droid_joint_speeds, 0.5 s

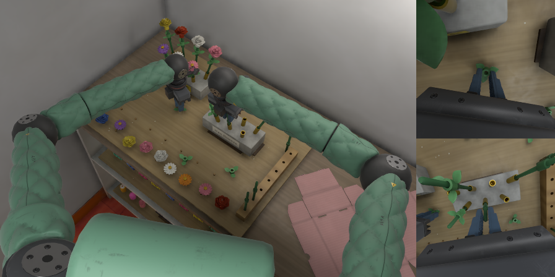R joints 71 14 -82 89 -120 93 -86, 800 124 954, 18 -7 -98, -35 -93 0, 13. L joints 60 42 -71 78 69 -83 -9, 883 337 833, 0 0 -100, -68 -73 0, 17. Torso joints 776. Base. Camera 6 -60 2017, 54 17 -83, 31 -95 0

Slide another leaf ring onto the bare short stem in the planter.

[0.02, 0.00, 0.01, 0.03, 0.02, 0.02, 0.02, 0.75, 0.02, 0.01, 0.00, 0.03, 0.01, -0.02, 0.01, 0.86, 0.003, 0.000, 0.000, 0.000]
